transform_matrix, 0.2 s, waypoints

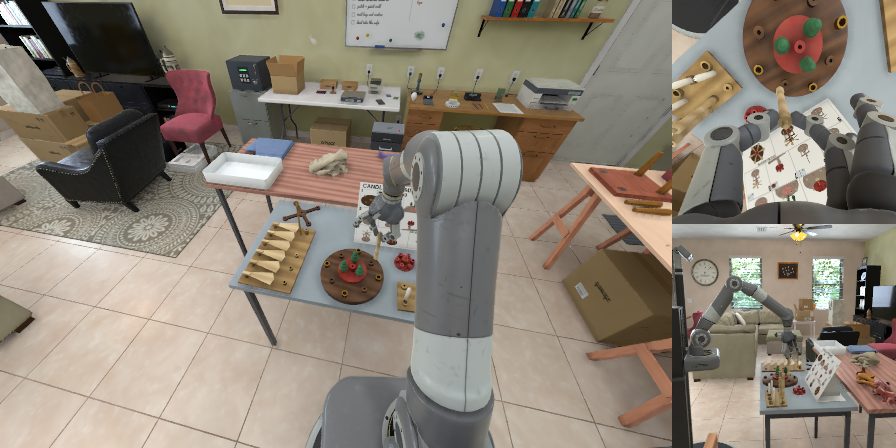R 627 7 221, 5 5 -100, 72 69 7, 12, tips 0 -18 175, 30 95 176, 0 17 177, -30 103 173. Base. Head 1 44. Camera 22 159 862, 71 1 -70, 2 -100 0
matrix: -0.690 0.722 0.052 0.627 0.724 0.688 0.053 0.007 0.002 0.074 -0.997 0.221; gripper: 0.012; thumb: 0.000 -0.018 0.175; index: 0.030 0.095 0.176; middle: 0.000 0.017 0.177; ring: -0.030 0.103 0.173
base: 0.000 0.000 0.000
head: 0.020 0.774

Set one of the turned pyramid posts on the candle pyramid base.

matrix: -0.692 0.720 0.054 0.634 0.722 0.690 0.054 0.018 0.001 0.077 -0.997 0.207; gripper: 0.000; thumb: 0.000 0.004 0.164; index: 0.030 0.095 0.177; middle: 0.000 -0.020 0.157; ring: -0.030 0.108 0.170
